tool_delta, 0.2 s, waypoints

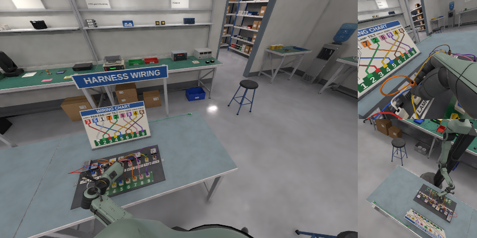R -436 780 410, -51 64 57, 74 -2 68, 3, tips 19 41 149, 21 71 151, 8 54 76, -14 51 68. Base. Head 46 42. Camera 1660, 0 67 74, 100 0 0

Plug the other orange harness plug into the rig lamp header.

R499496501503499504497t501510497i502489497m500500500r500500500 B500500500 E499500
